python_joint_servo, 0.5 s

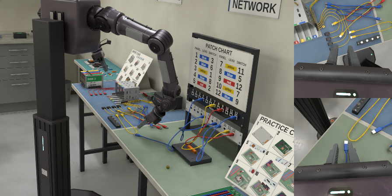R joints 30 78 -93 82 -36 40 -12, 200 -361 77, -15 69 -70, 98 21 -1, 23. L joints 55 46 -74 133 -74 -37 112, 350 48 286, 28 -32 -90, -77 -64 -1, 23. Torso joints 926. Base. Camera -1178 -1419 805, 76 57 -31, 61 -79 4
right.servo_j([0.526, 1.354, -1.629, 1.439, -0.621, 0.707, -0.208])
right.gripper.move(0.023)
left.servo_j([0.960, 0.808, -1.291, 2.323, -1.284, -0.644, 1.956])
left.gripper.move(0.023)
torso.move(0.926)
base.move(0.000, 0.000, 0.000)

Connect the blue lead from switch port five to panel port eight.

right.servo_j([0.521, 1.204, -1.688, 1.297, -0.542, 0.714, -0.113])
left.servo_j([0.963, 0.806, -1.290, 2.325, -1.288, -0.642, 1.961])
torso.move(0.925)
